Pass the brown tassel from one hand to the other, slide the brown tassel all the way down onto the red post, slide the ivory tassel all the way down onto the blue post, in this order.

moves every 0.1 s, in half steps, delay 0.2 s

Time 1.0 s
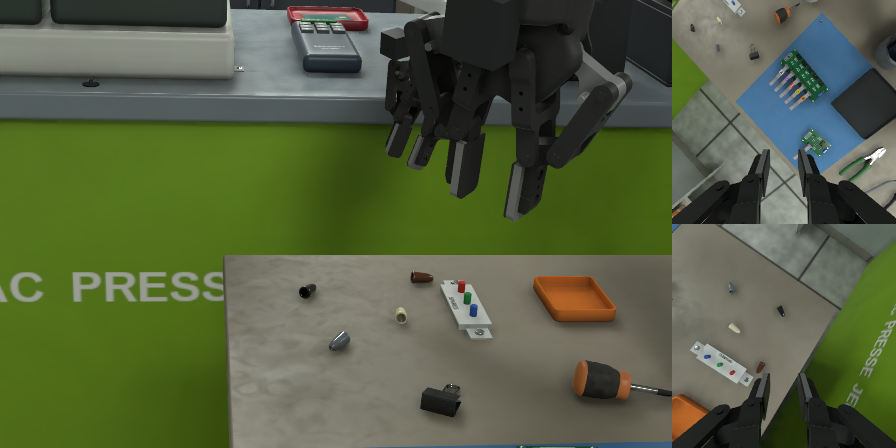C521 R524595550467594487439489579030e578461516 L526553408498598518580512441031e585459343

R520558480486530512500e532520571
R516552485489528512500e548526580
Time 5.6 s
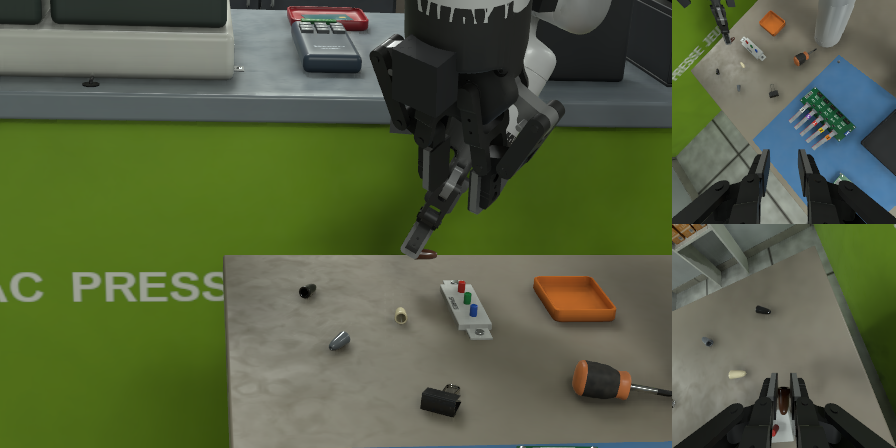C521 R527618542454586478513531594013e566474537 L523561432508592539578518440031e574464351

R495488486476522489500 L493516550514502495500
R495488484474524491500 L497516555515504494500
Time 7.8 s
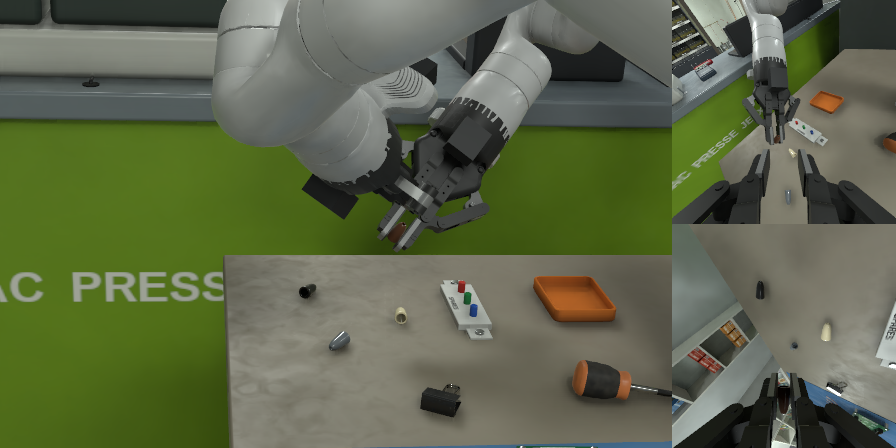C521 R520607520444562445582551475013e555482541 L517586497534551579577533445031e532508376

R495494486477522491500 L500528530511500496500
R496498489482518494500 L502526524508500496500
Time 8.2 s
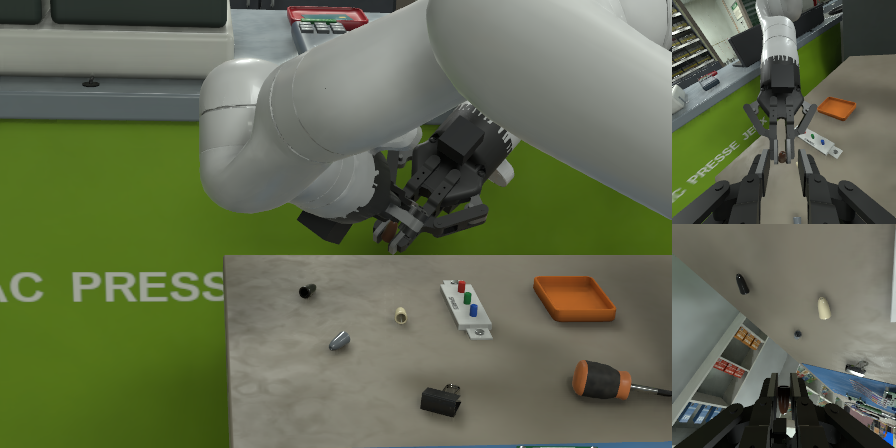C521 R518606517439556444579538452013e554485545 L517592505537542583577535447031e527522380

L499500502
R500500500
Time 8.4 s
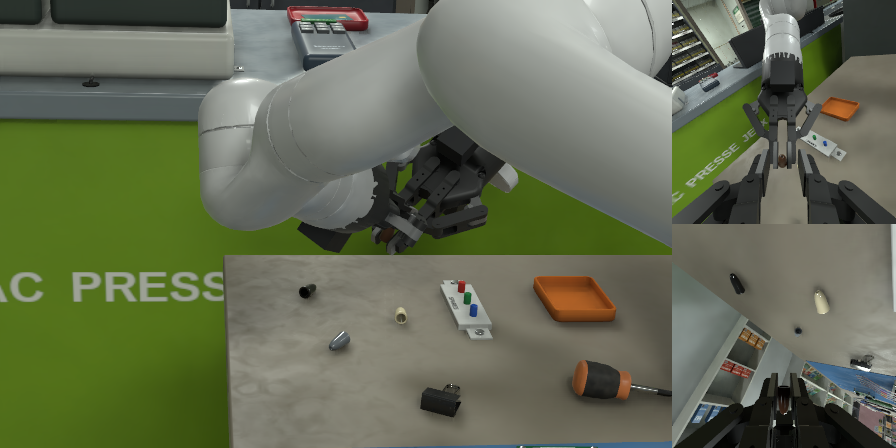C521 R518605516437554444577535447013e554486546 L517594506538541583577536448031e526526381

hold
L500502503
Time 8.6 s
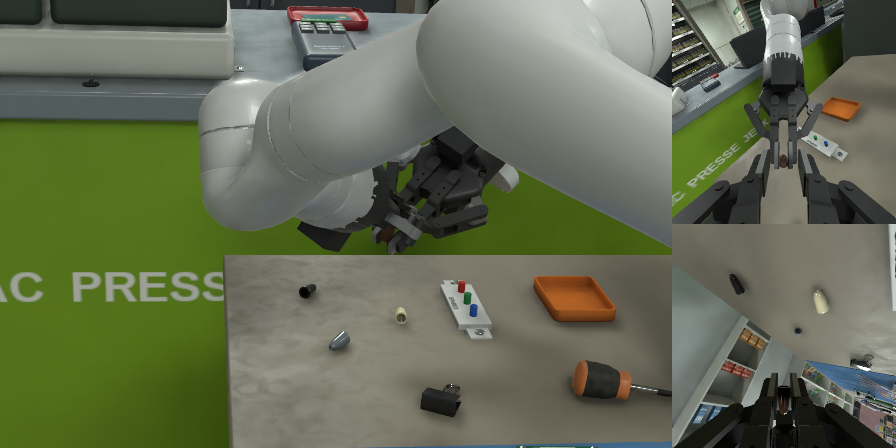C521 R518605516437554444577536448013e554486546 L517594506537541583577536448031e526526381

L501506508
L502512514498502499500
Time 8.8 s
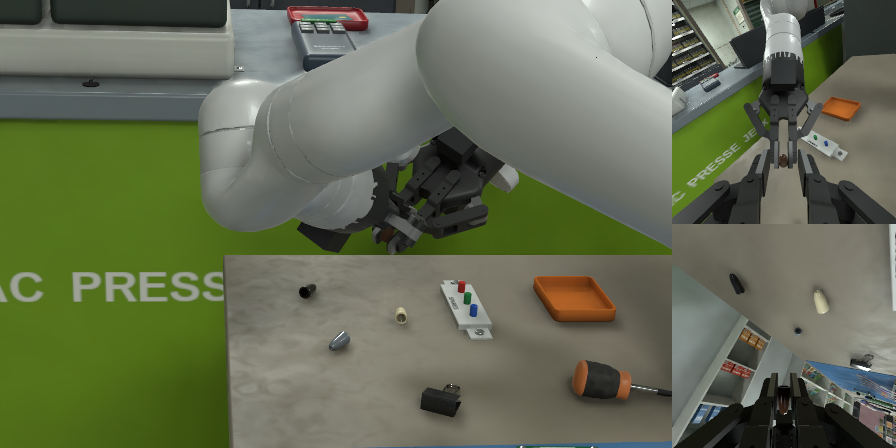C521 R518605516437554444577536448013e554486546 L517594506537541583577536448031e526526381

L502516514
L499518514498500499500
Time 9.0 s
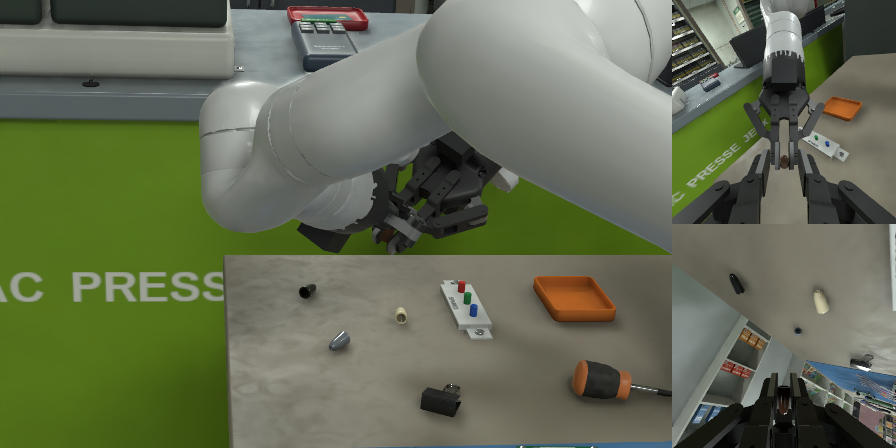C521 R518605516437554444577536448013e554486546 L517595508538541583577536447031e526527382

L501518516
L505514514
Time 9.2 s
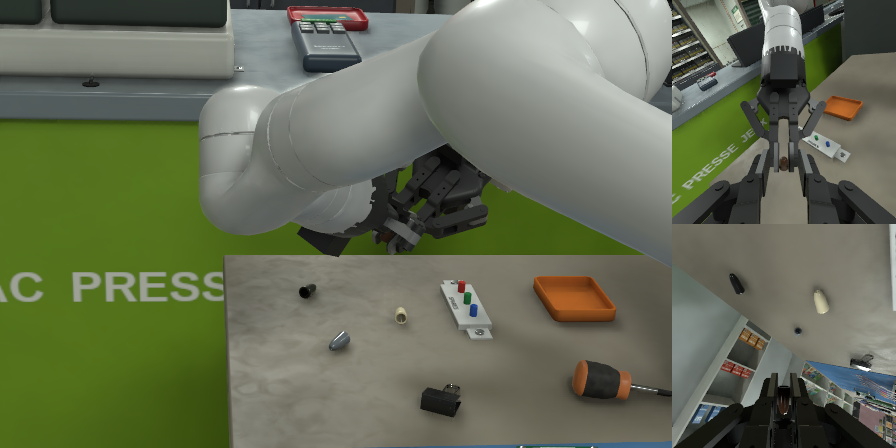C521 R518605516437554444577536448013e554486546 L517596509538541583577535447031e527530384

L501512508
L496506505500498500500
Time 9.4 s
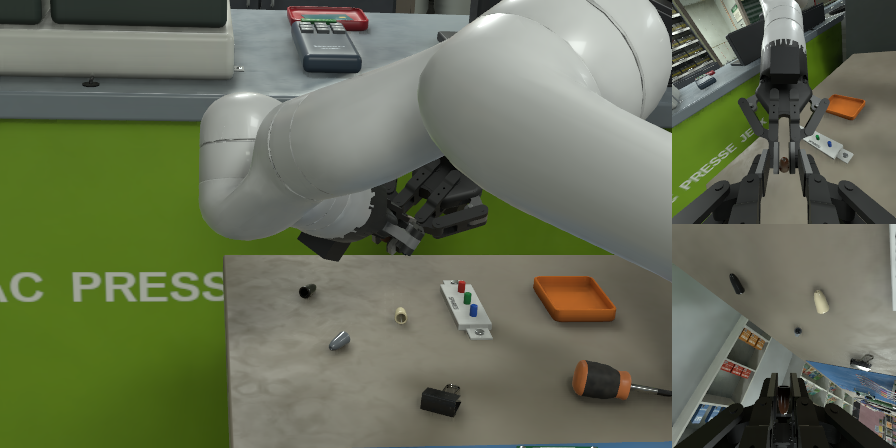C521 R518605516437554444577536448013e554486546 L518598511539542582577534446031e527532385

hold
hold
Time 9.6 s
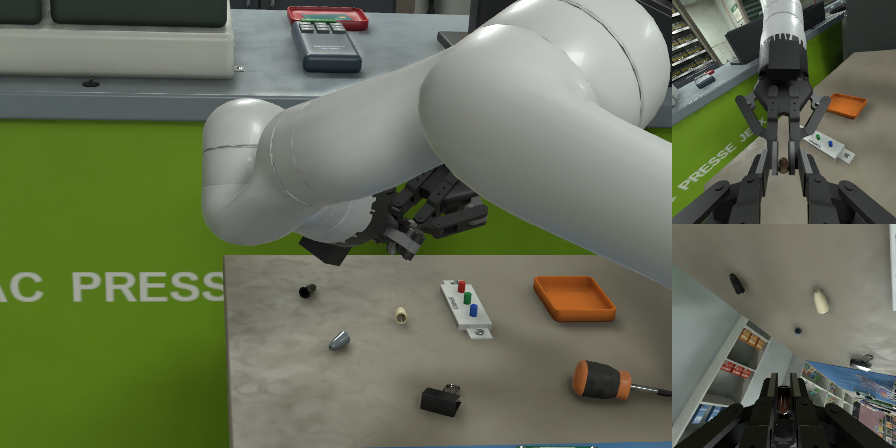C521 R518605516437554444577536448013e554486546 L518600512538542582577534447031e527534386

hold
L498500499500500500469
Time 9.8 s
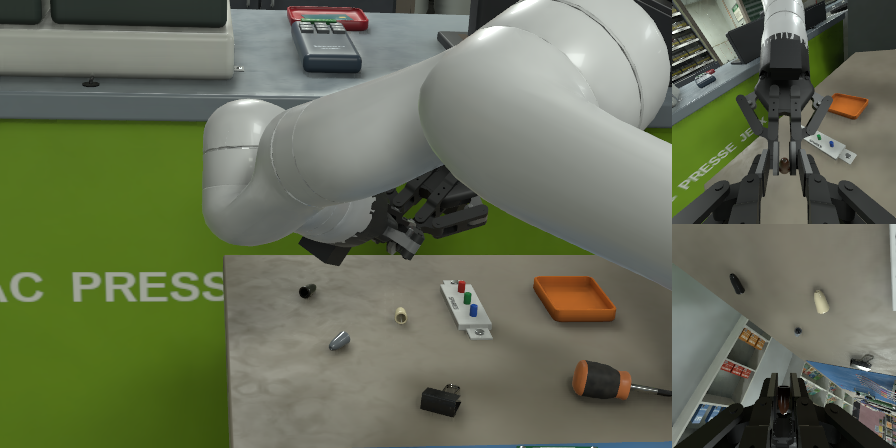C521 R518605516437554444577536448013e554486546 L518600512538542583578534447031e527534386

hold
hold
L500500500
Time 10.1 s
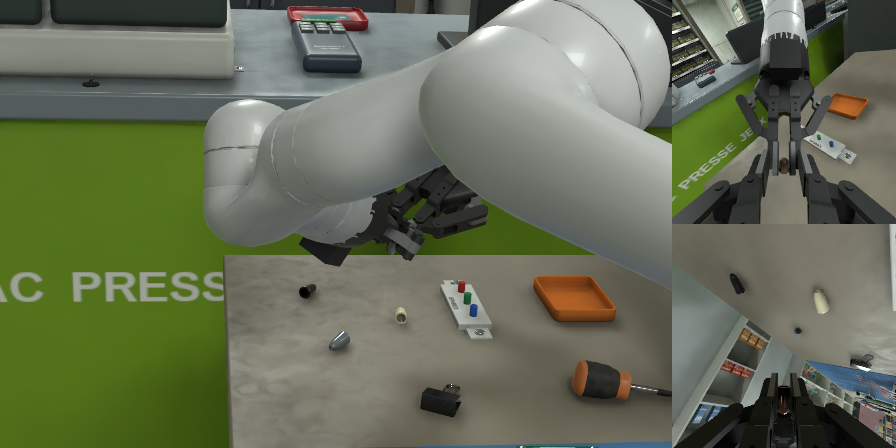C521 R518605516437554444577536448013e554486546 L518600512538542583578534447031e527534386

hold
hold
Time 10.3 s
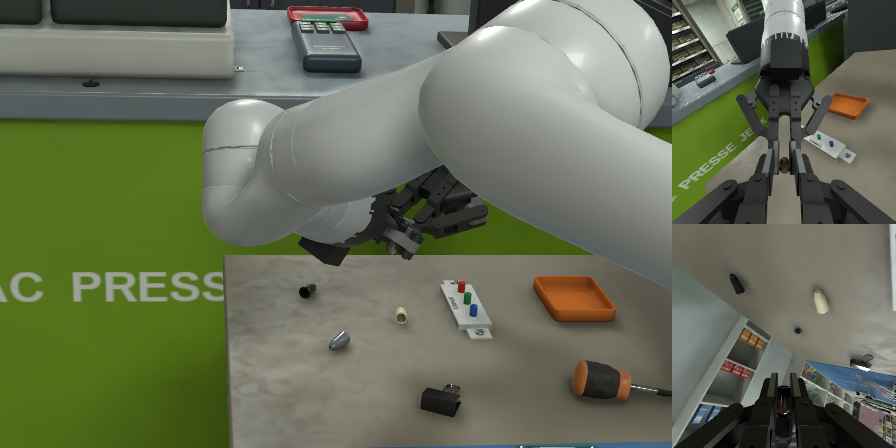C521 R518605516437554444577536448013e554486546 L517600512538542583578534447011e527534386

hold
hold
R500500500500500500517
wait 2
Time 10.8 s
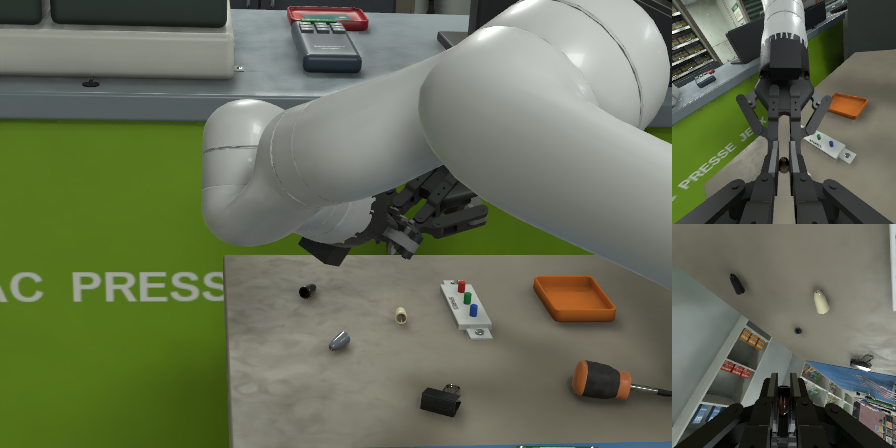C521 R518605516437554444577536448013e554486546 L517600512538542583578534447011e527534386

hold
hold
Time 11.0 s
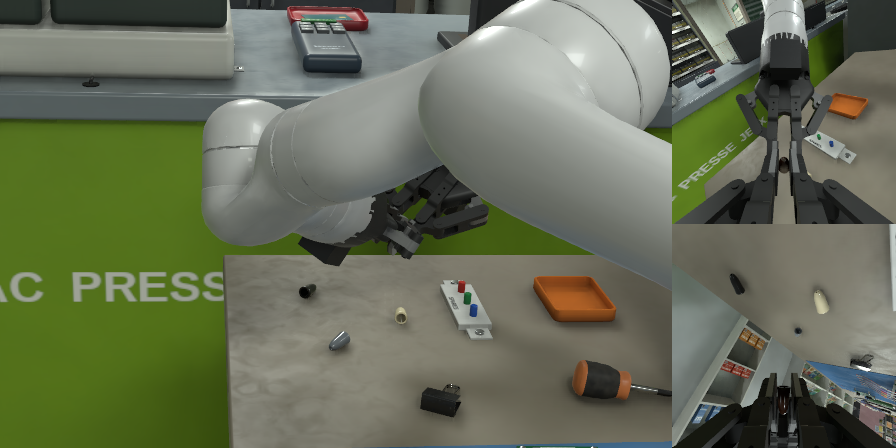C521 R518605516437554444577536448023e554486546 L517600512538542583578534447011e527534386

hold
hold
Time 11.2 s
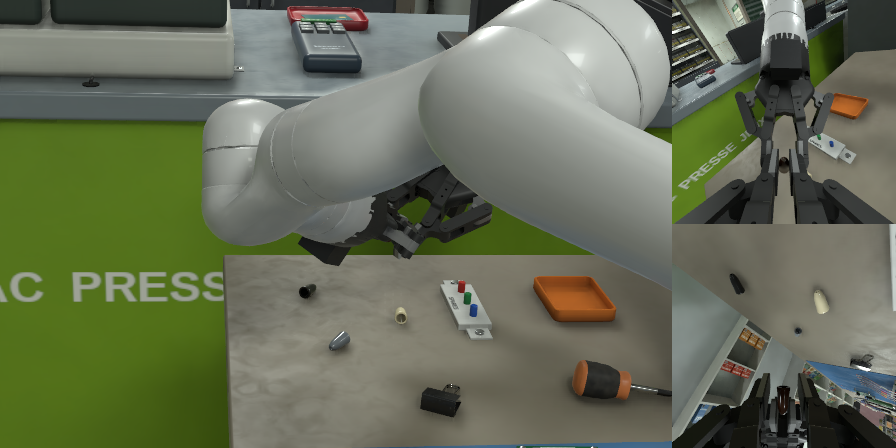C521 R518605516437554444577536448030e554486546 L517599512538542583578534447011e527534386

R504504508
R510504517 L501498498
R521498525500496497500 L502490494
R525490533500492493500e500494493 L505484494498498499500
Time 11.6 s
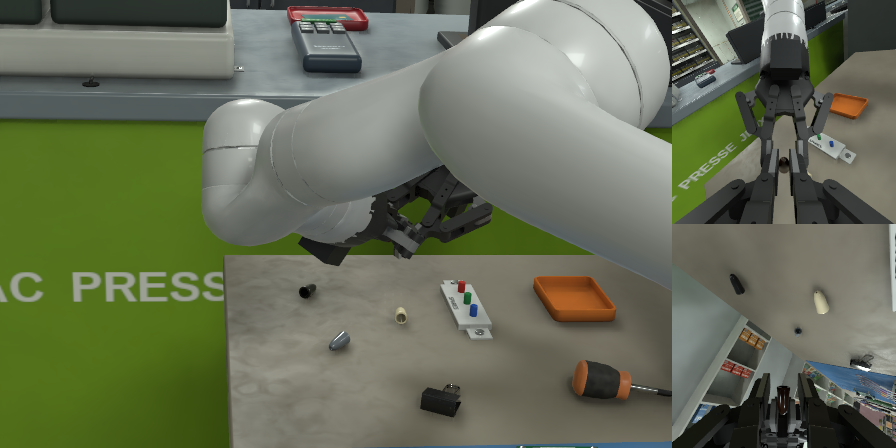C521 R518606517437554444577536448030e554487546 L517600512538542583578534447011e527534386

R513492550501482488500e478498479 L520490510494494495500
R498498556500472483500 L537504527487490490500
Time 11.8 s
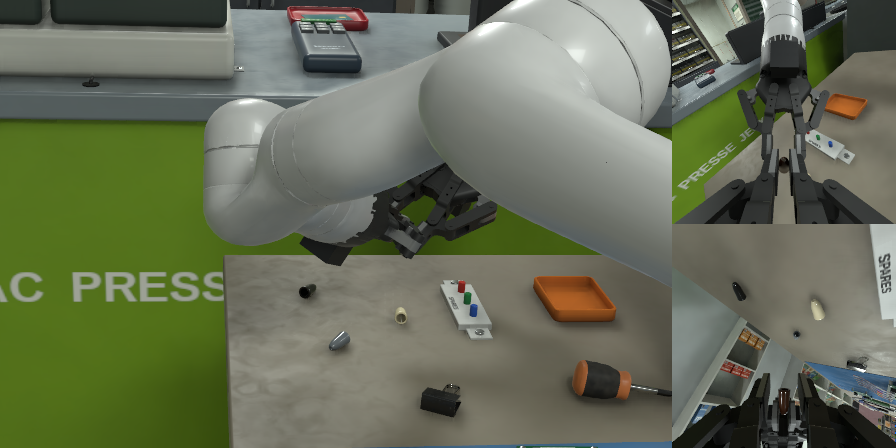C521 R521606519438555443578535449030e555487547 L518599511538542583578534447011e527533386

R485500561499470477500 L546516529486486489500
R474502558499470477500 L535516526487484490500
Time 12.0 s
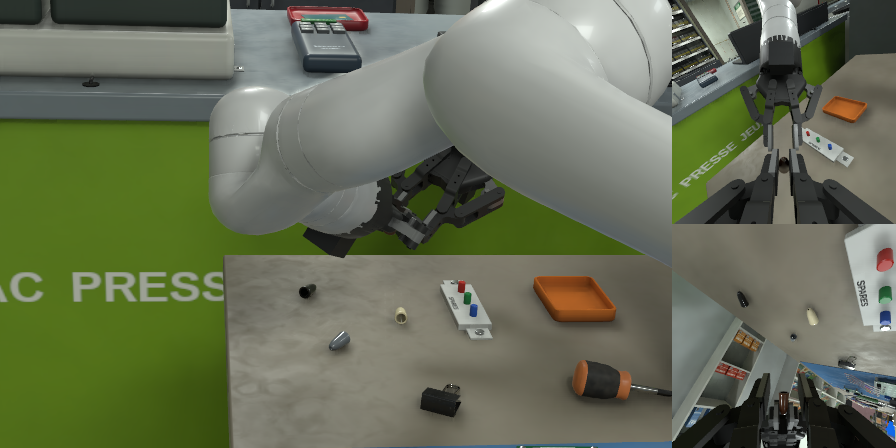C521 R523605525444558441582532453030e553486545 L519597512537543583579532448011e528530386

R464502548501468478500 L531524525487486490500
R458504536501468478500 L537532530486486489500
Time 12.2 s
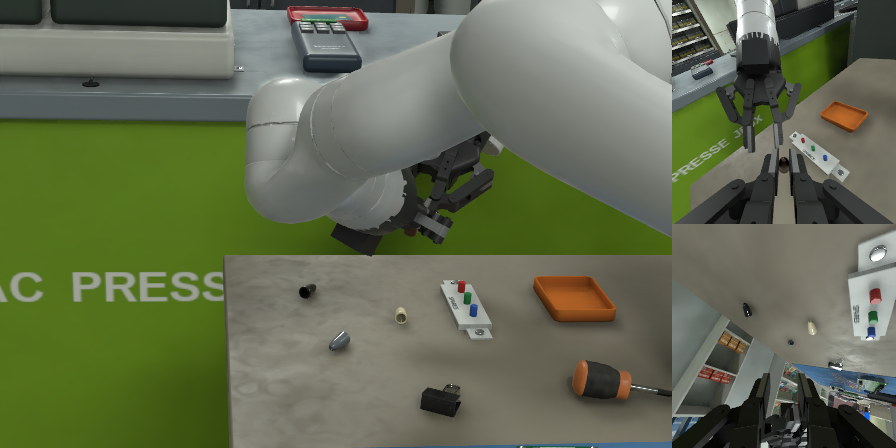C521 R521604532456562435589525463030e549488544 L524599515535545582583525450011e532528389

R455502527500470480500 L534536535486486489500
R459502519500472480500 L530536537486486492500
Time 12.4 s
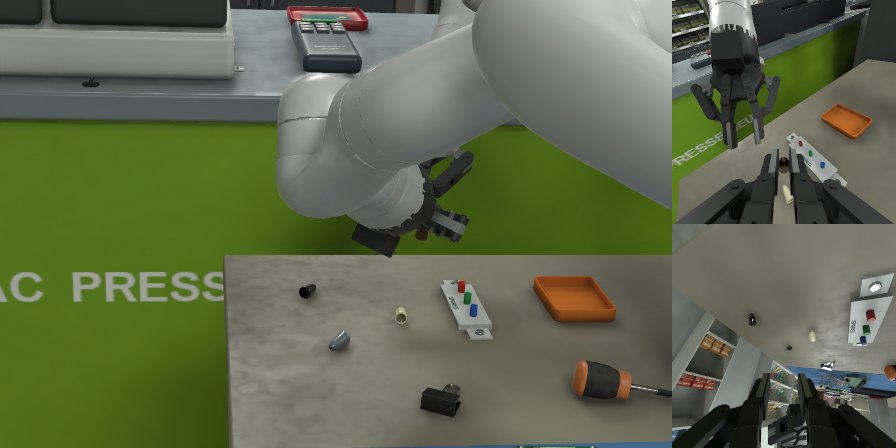C521 R518605537469565431595517474030e544492543 L528601518532548581587520454011e535527391

R463500513500476483500 L529540539486484492500
R471500506500480487500 L531542543487486490500
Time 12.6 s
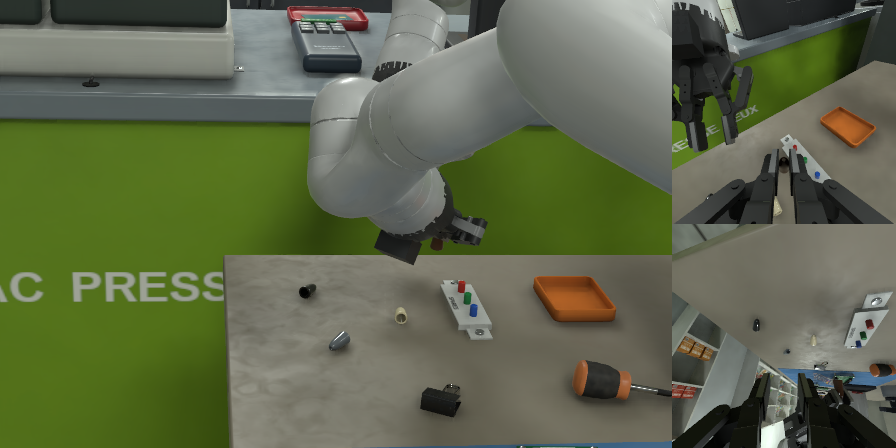C521 R513605541482567428598510485030e538496543 L532605522530551580590513458011e539527396

R485502504 L531544543490490493500
L526538539494492495500
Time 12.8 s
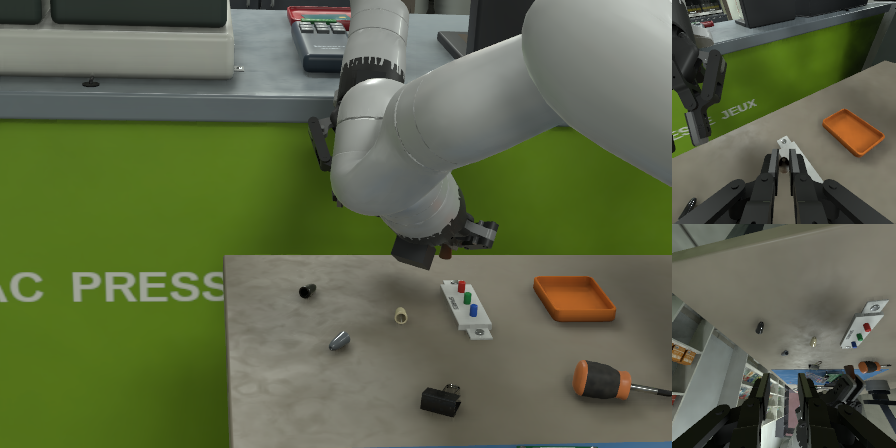C521 R509604542494568427600503494030e533501542 L535609526528555579592508462011e543529400

L517522525
R498500499500500500500
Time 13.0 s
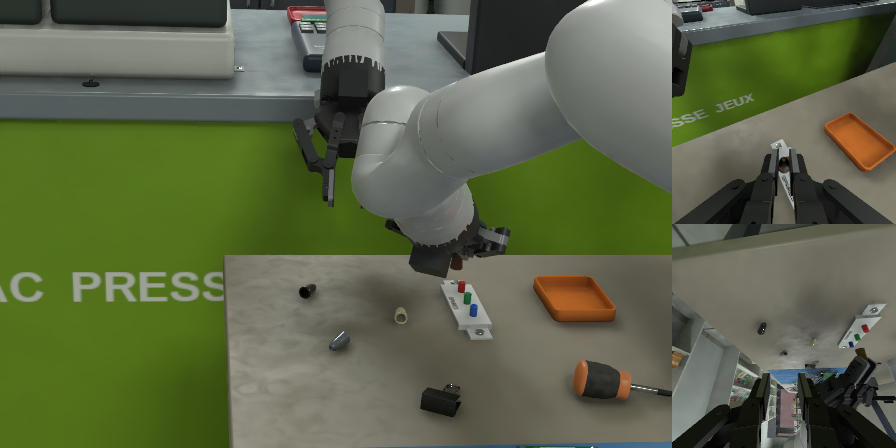C521 R507605543499568427600500499030e531504542 L538614531527557578594503465011e547534405

L496498499
hold
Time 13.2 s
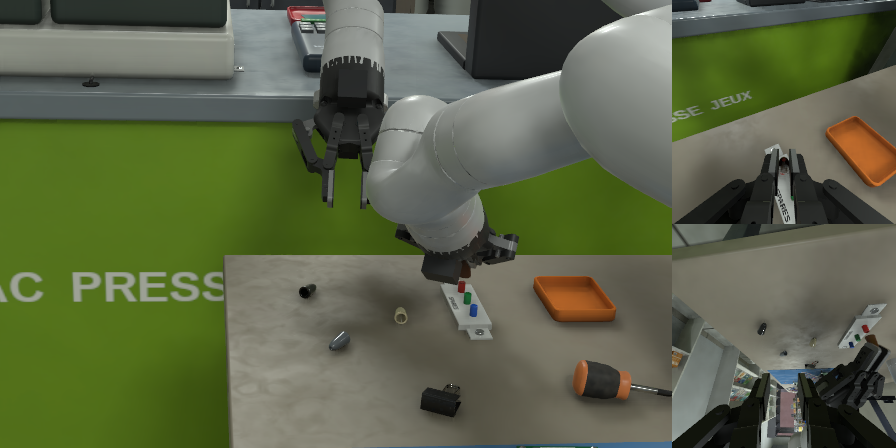C521 R507605543499568427600500499030e531504542 L541618534526558577594502467011e550538408

hold
hold
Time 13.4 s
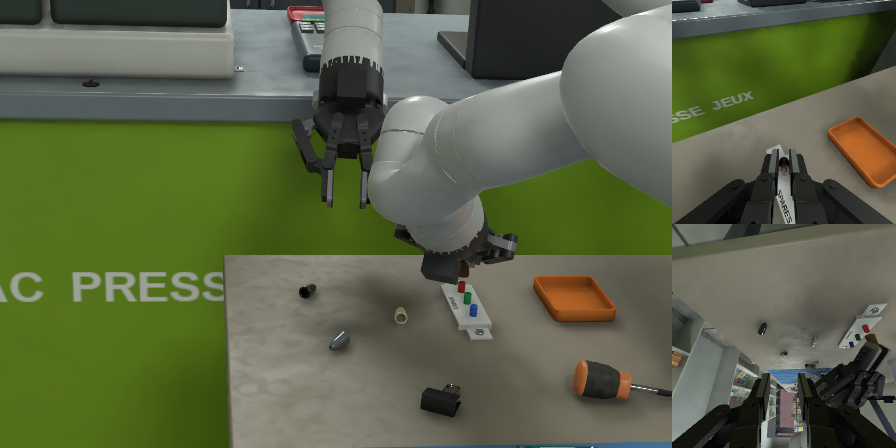C521 R507605543499568427600500499030e531504542 L540617534526558578595502467011e550537407

L500504500
L498506499499500502500
L498508499
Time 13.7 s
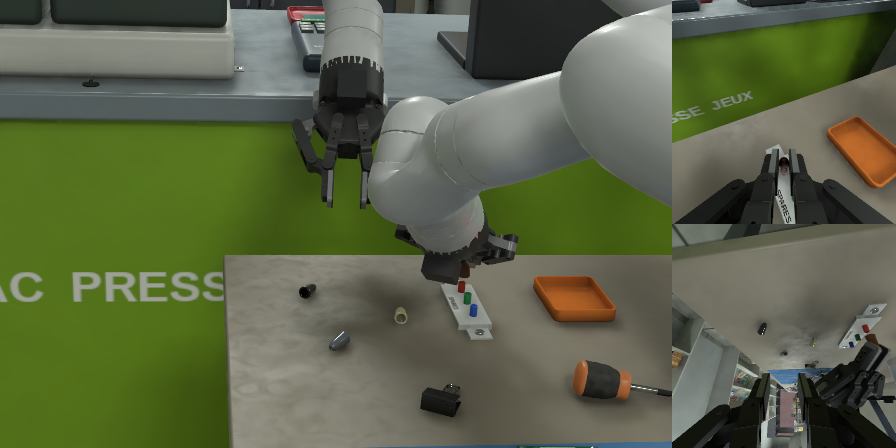C521 R507605543499568427600500499030e531504542 L540617534526558577594502467011e550537407

L500506500
L500510500
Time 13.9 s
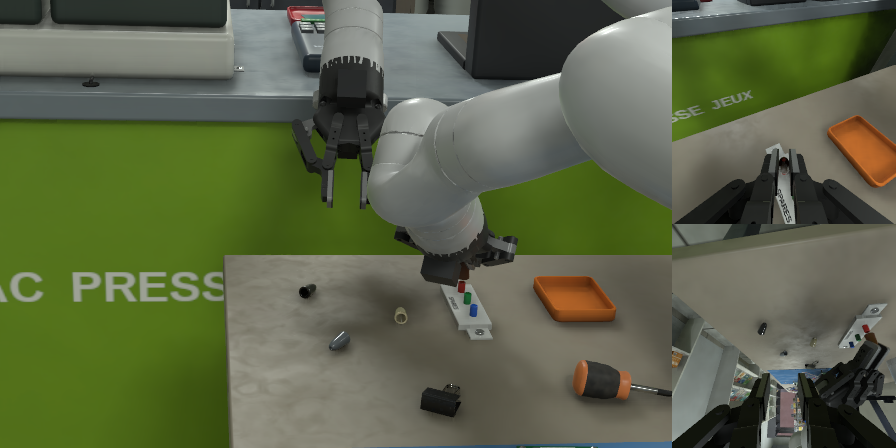C521 R507605543499568427600500499030e531504542 L540618534525558577594502467011e550538408

L500510500
L500510500
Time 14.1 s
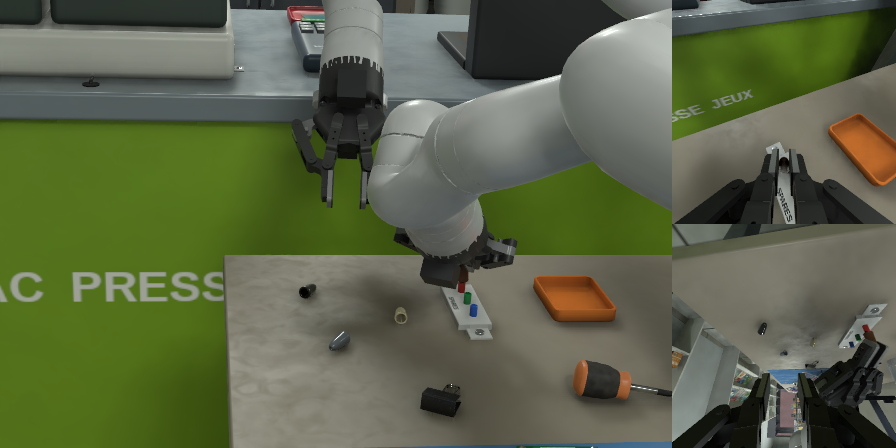C521 R507605543499568427600500499030e531504542 L540618534525558577594502467011e550538408

L499508502
L500510500
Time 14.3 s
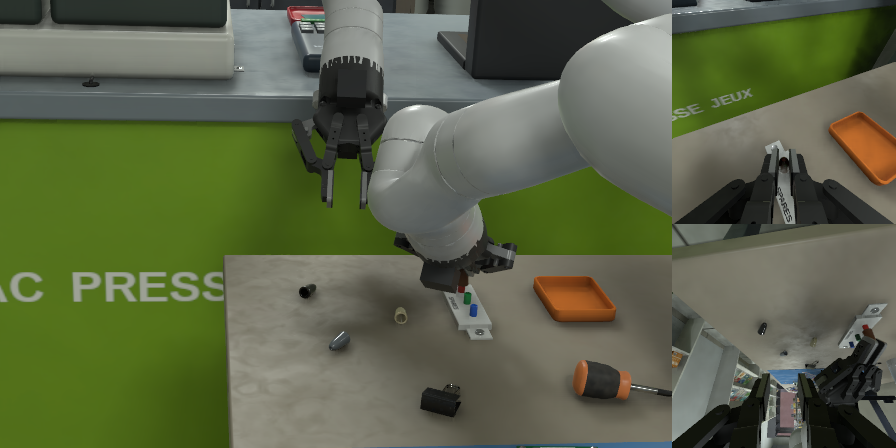C521 R507605543499568427600500499030e531504542 L540620534525558577594502467011e550539408

L500510500
L500506500
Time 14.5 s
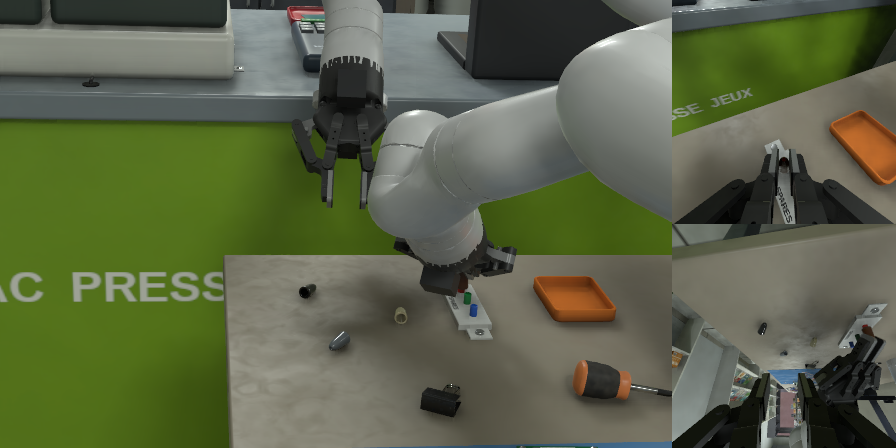C521 R507605543499568427600500499030e531504542 L540621534525558577594502467011e549540408

hold
hold
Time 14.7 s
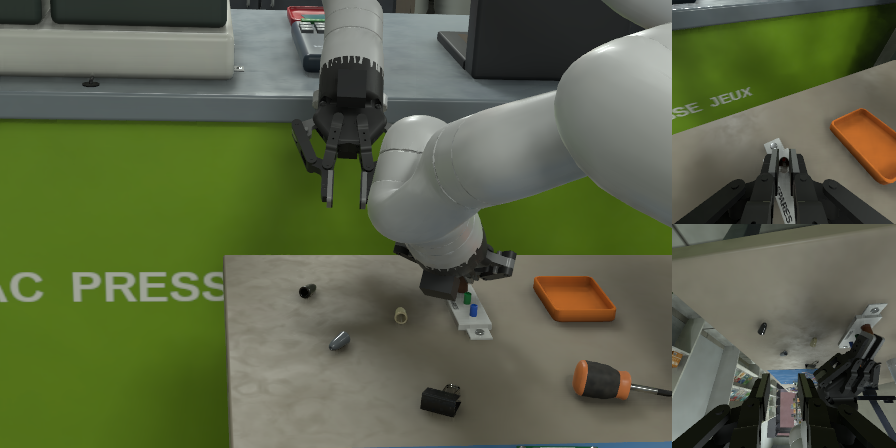C521 R507605543499568427600500499030e531504542 L540622534525558577594502467011e549541408

L500504500498500499513
hold
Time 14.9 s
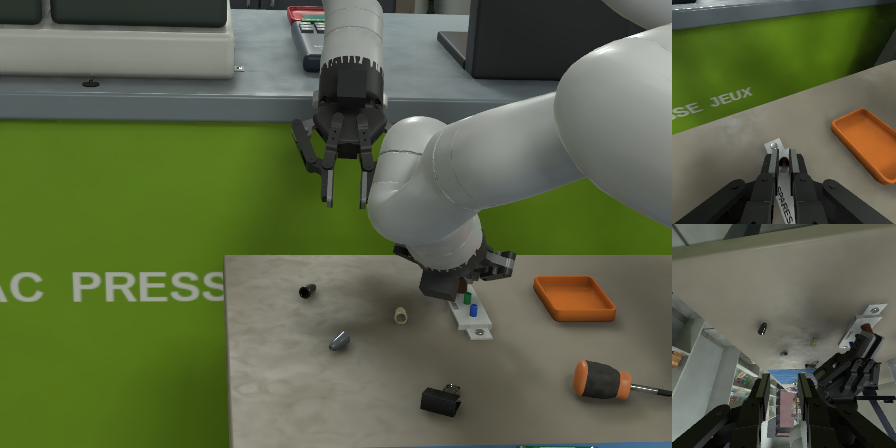C521 R507605543499568427600500499030e531504542 L540622534525558577594503467011e549541408

hold
hold
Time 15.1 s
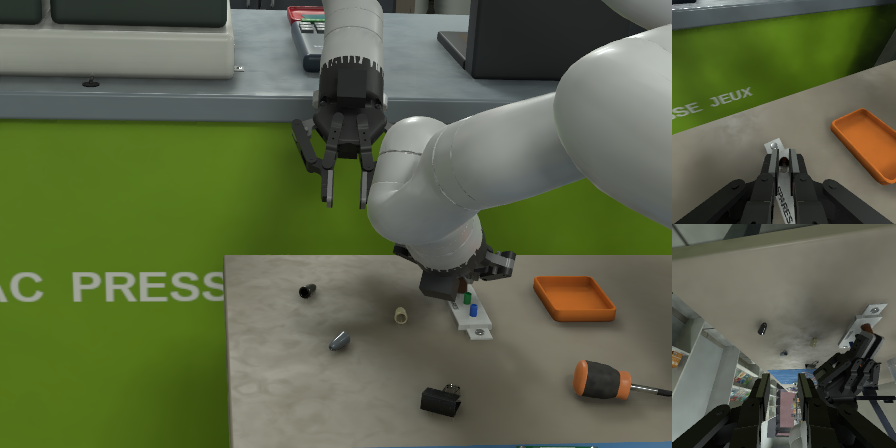C521 R507605543499568427600500499030e531504542 L540622534525558577594502467011e549541408

L500492500
L498484496
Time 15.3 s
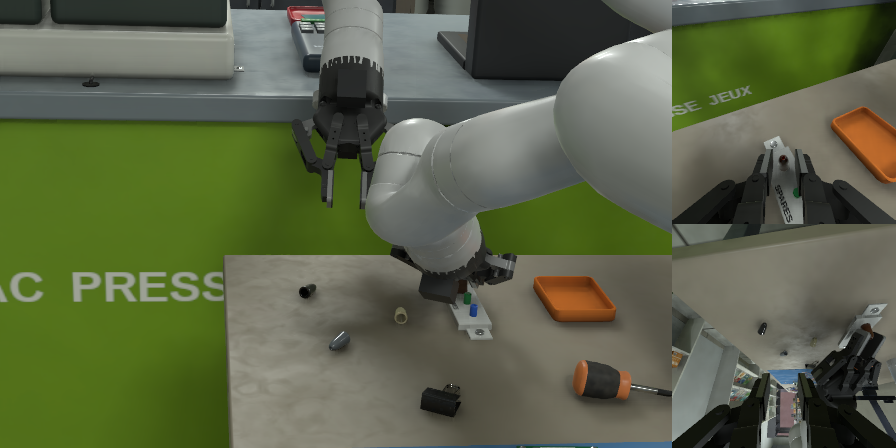C521 R507605543499568427600500499030e531504542 L540623534526559577594502467024e549541408

R504500498 L494472488e500468493
R516504485 L483462475e495454484
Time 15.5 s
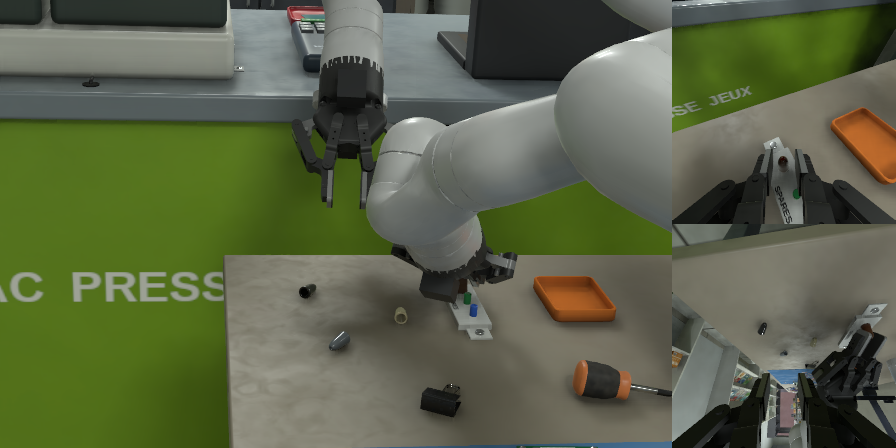C521 R507605543499568427600500499030e531504542 L540622534526559577594502467024e549541408

R526508475 L476460465
R528514469 L474464448
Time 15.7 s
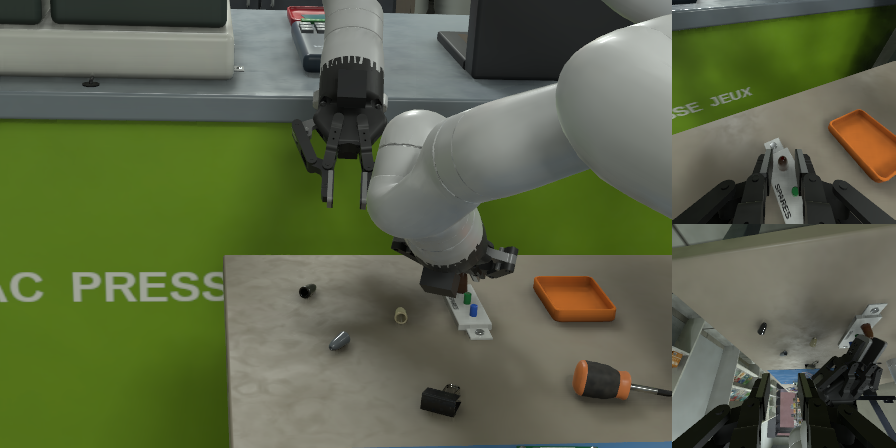C521 R508605543499568427600500499030e531504542 L540620533525559577594502467024e549538407

R528522469 L474466438
R528530466 L464464434
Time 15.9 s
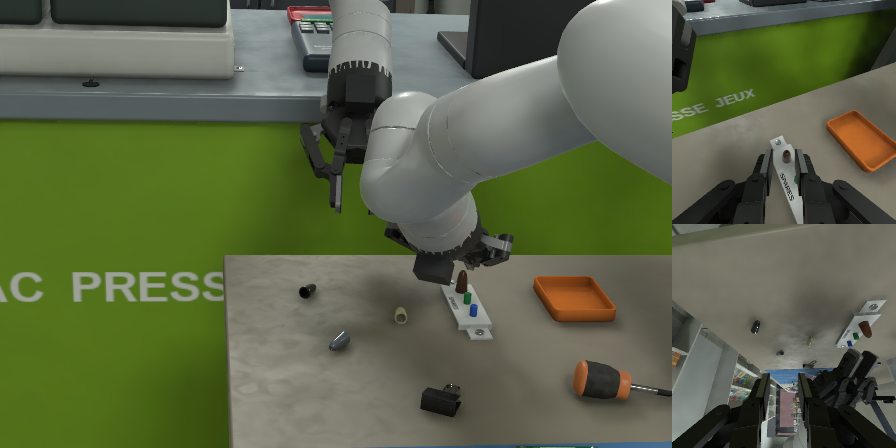C521 R510606540499568427600500499030e531502541 L537615529525558577595502468024e548532404

R532532464 L460466430
R531532461 L457468431
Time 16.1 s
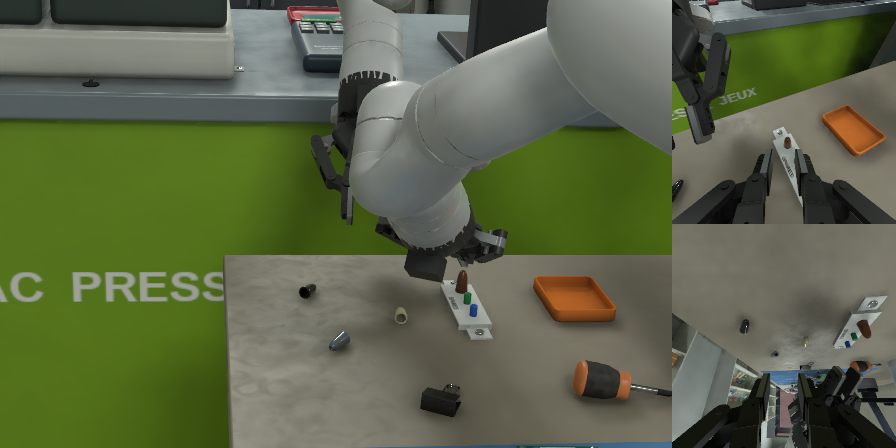C521 R514608536499568427600500499030e531501540 L534611522525558577595502468024e544525399

R529530464e491500488 L456468435
R524528468 L453470435
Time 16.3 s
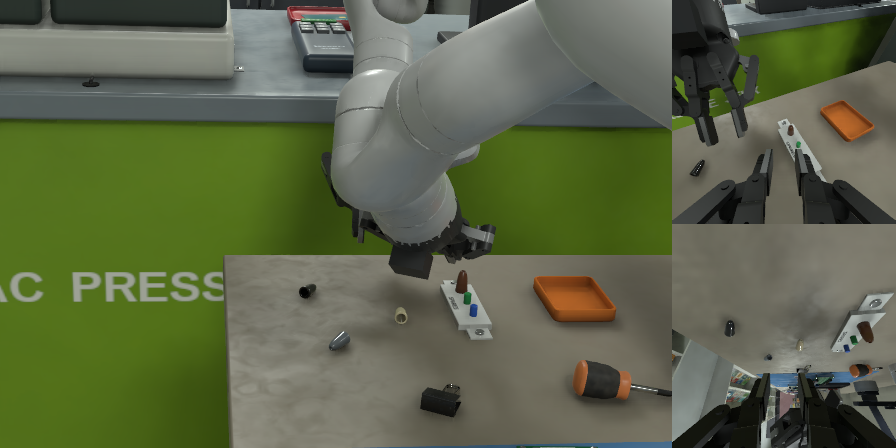C521 R517612532499568427600500499030e531500539 L529608514525559577595502468024e541519393

R519522477 L450472433
R510510487 L447472433
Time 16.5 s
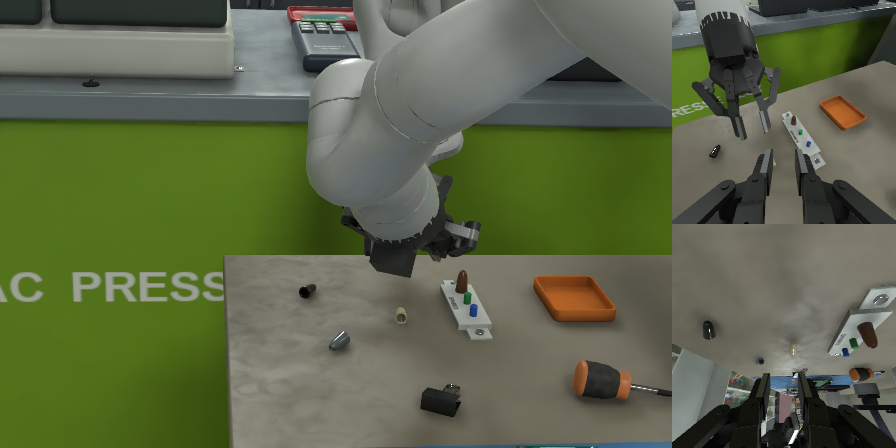C521 R520615528499568426600500499030e530500538 L525604507525558577595502468024e538515388

R502502497 L447470433e484476458
L446470432
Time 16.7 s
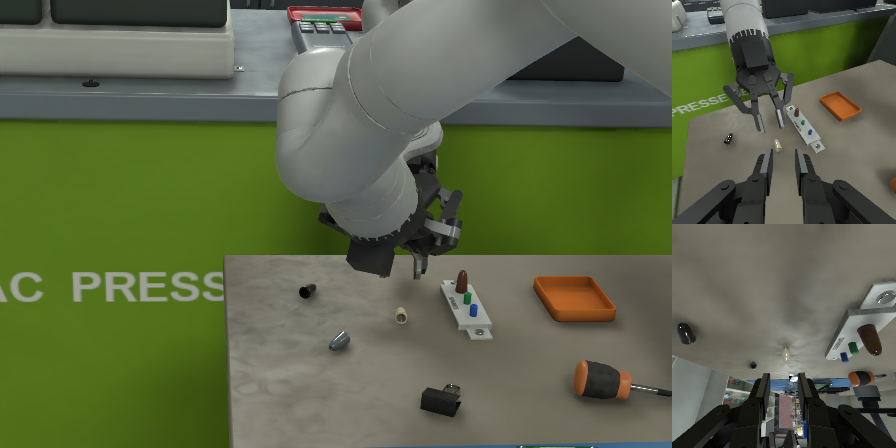C521 R523618525499568427600500499030e530501537 L519601499525559577595502468024e535511382

L442470430
L438472429
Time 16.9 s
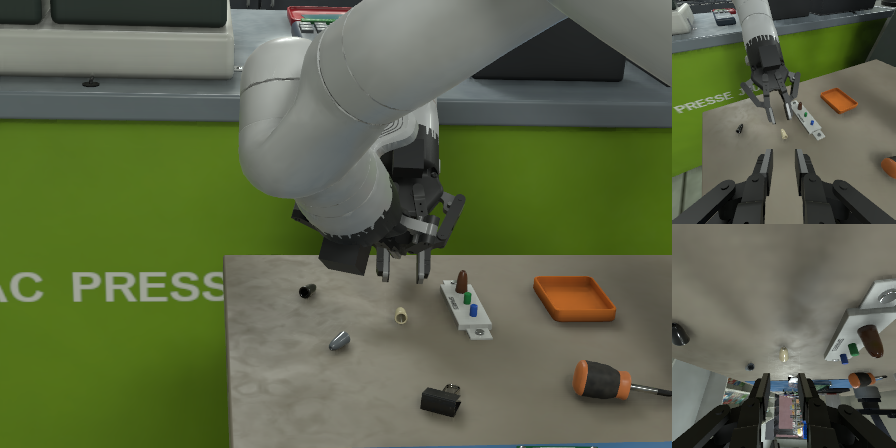C521 R523618525499568427600500499030e530501537 L513597492525559577595502468024e533508377

L440472430
L440470433
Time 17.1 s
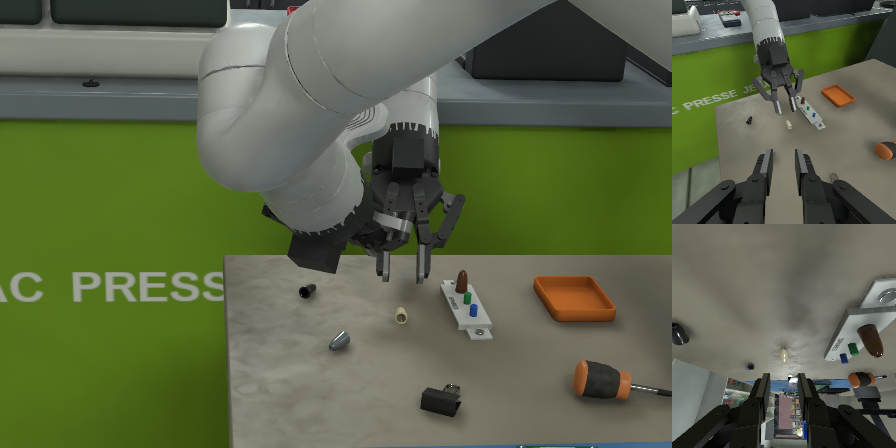C521 R523618525499568427600500499030e530501537 L507594484525558577595502468024e531506372

L443472436
L444476434
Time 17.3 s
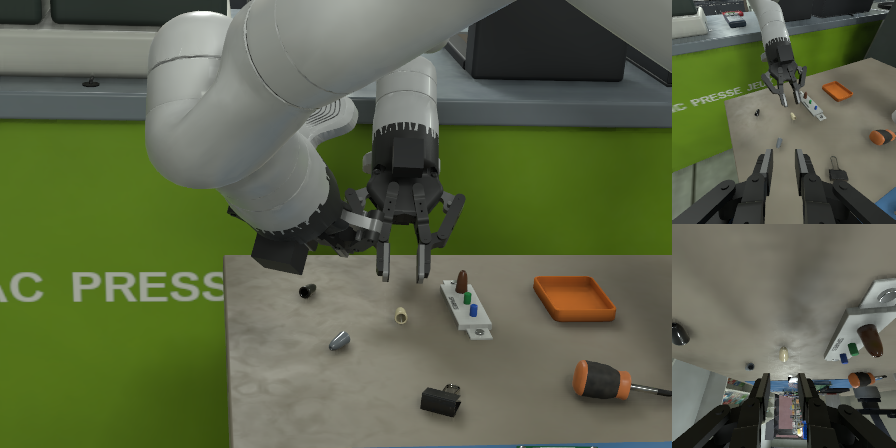C521 R523618525499568427600500499030e530501537 L502592478525559577595502468024e529505367

L447476441
L469484465
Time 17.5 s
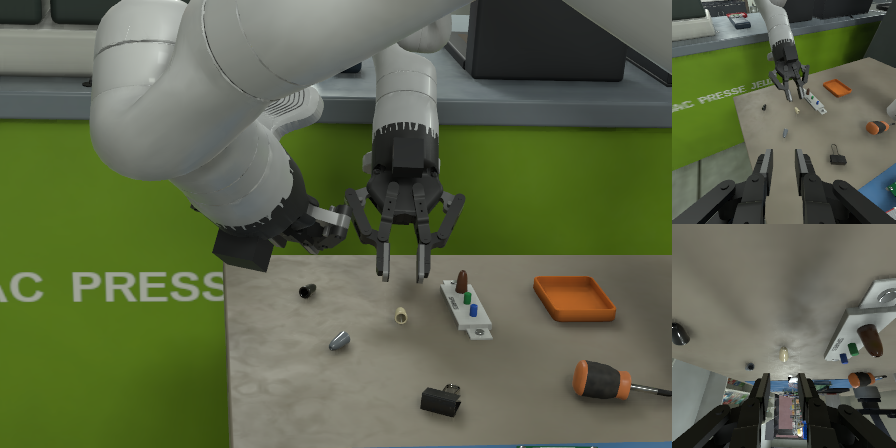C521 R523618525499568427600500499030e530501537 L494588469525559577595502468024e527504362

hold
hold
